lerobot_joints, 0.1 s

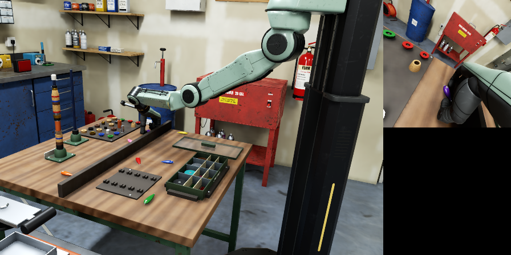R joints 36 51 36 -37 -85 90, 574 -515 -2, 0 0 -100, -54 -84 0, 21, tips 22 28 128, 23 84 130, 8 52 89, -13 48 79. Torso joints 562. Base. Camera 408 1052 562, -4 -95 -32, -100 2 5
{"j1.pos": 36.3, "j2.pos": 50.5, "j3.pos": 35.6, "j4.pos": -37.3, "j5.pos": -84.7, "j6.pos": 89.6, "grip.pos": 18, "thumb_x.pos": 22.0, "thumb_y.pos": 28.1, "thumb_z.pos": 128.3, "index_x.pos": 22.5, "index_y.pos": 84.2, "index_z.pos": 130.0, "middle_x.pos": 7.8, "middle_y.pos": 52.0, "middle_z.pos": 88.9, "ring_x.pos": -13.4, "ring_y.pos": 48.3, "ring_z.pos": 79.3, "t1.pos": 561.9, "forward.pos": 0.0, "left.pos": 0.0, "turn_left.pos": 0.0}

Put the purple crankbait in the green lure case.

{"j1.pos": 36.3, "j2.pos": 50.4, "j3.pos": 35.9, "j4.pos": -37.3, "j5.pos": -84.7, "j6.pos": 89.5, "grip.pos": 18, "thumb_x.pos": 22.2, "thumb_y.pos": 28.4, "thumb_z.pos": 129.2, "index_x.pos": 22.5, "index_y.pos": 83.1, "index_z.pos": 130.1, "middle_x.pos": 7.8, "middle_y.pos": 52.6, "middle_z.pos": 89.4, "ring_x.pos": -13.4, "ring_y.pos": 48.1, "ring_z.pos": 78.9, "t1.pos": 561.9, "forward.pos": 0.0, "left.pos": 0.0, "turn_left.pos": 0.0}
